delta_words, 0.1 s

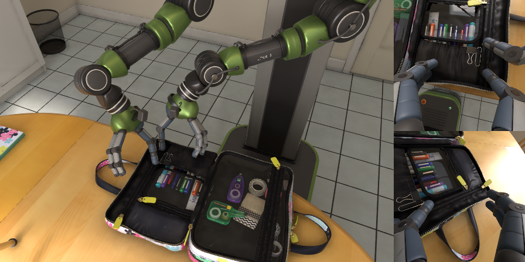R -153 637 494, 24 67 -70, -63 -45 -64, 100, tips 0 -59 145, 12 58 147, -12 58 147. L -50 664 571, -7 83 -55, -95 12 30, 90, tips 0 53 145, 12 -48 147, -12 -60 145. Camera 715, 0 72 69, 100 0 0

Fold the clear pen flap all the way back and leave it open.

R right 2 near 1 open 1t500500500i500500500m500500500 L right 7 down 15 away 3 tipaway 2 ccw 1 tipleft 2 close 18t500496500i500500500m500523503
